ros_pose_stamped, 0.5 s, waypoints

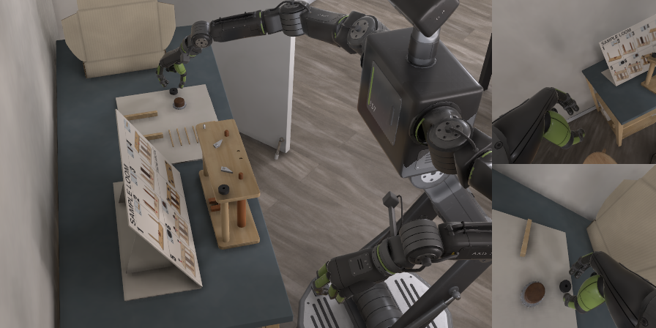R 501 -661 47, 0 0 -100, 84 -55 0, 38, tips 15 20 124, 24 73 126, 7 73 125, -10 40 66, -21 39 59. L 377 424 299, 4 -27 -96, -99 8 -7, 36, tips 15 -21 124, 23 -72 126, 6 -72 126, -10 -40 66, -21 -39 60. Base. Camera 779 1195 1410, -20 -71 -68, -96 28 0
right_pose: {position: {x: 0.5009, y: -0.6605, z: 0.0473}, orientation: {x: -0.880, y: -0.475, z: -0.001, w: 0.002}}
right_gripper: {position: 0.0376}
right_thumb: {thumb_x: 0.0148, thumb_y: 0.0204, thumb_z: 0.1241}
right_index: {index_x: 0.0238, index_y: 0.0730, index_z: 0.1255}
right_middle: {middle_x: 0.0066, middle_y: 0.0730, middle_z: 0.1253}
right_ring: {ring_x: -0.0097, ring_y: 0.0400, ring_z: 0.0657}
right_little: {little_x: -0.0211, little_y: 0.0394, little_z: 0.0594}
left_pose: {position: {x: 0.3770, y: 0.4238, z: 0.2994}, orientation: {x: 0.667, y: -0.732, z: 0.115, w: 0.078}}
left_gripper: {position: 0.0359}
left_thumb: {thumb_x: 0.0150, thumb_y: -0.0211, thumb_z: 0.1245}
left_index: {index_x: 0.0234, index_y: -0.0720, index_z: 0.1258}
left_middle: {middle_x: 0.0060, middle_y: -0.0721, middle_z: 0.1255}
left_ring: {ring_x: -0.0101, ring_y: -0.0404, ring_z: 0.0662}
left_little: {little_x: -0.0215, little_y: -0.0388, little_z: 0.0599}
base: {forward: 0.0000, left: 0.0000, turn_left: 0.000}

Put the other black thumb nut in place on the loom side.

right_pose: {position: {x: 0.5010, y: -0.6600, z: 0.0206}, orientation: {x: -0.880, y: -0.475, z: -0.001, w: 0.002}}
right_gripper: {position: 0.0359}
right_thumb: {thumb_x: 0.0149, thumb_y: 0.0206, thumb_z: 0.1249}
right_index: {index_x: 0.0238, index_y: 0.0720, index_z: 0.1255}
right_middle: {middle_x: 0.0065, middle_y: 0.0728, middle_z: 0.1250}
right_ring: {ring_x: -0.0098, ring_y: 0.0404, ring_z: 0.0657}
right_little: {little_x: -0.0217, little_y: 0.0396, little_z: 0.0595}
left_pose: {position: {x: 0.3770, y: 0.4237, z: 0.2995}, orientation: {x: 0.667, y: -0.732, z: 0.116, w: 0.078}}
left_gripper: {position: 0.0365}
left_thumb: {thumb_x: 0.0152, thumb_y: -0.0208, thumb_z: 0.1245}
left_index: {index_x: 0.0234, index_y: -0.0722, index_z: 0.1259}
left_middle: {middle_x: 0.0068, middle_y: -0.0725, middle_z: 0.1253}
left_little: {little_x: -0.0215, little_y: -0.0388, little_z: 0.0593}
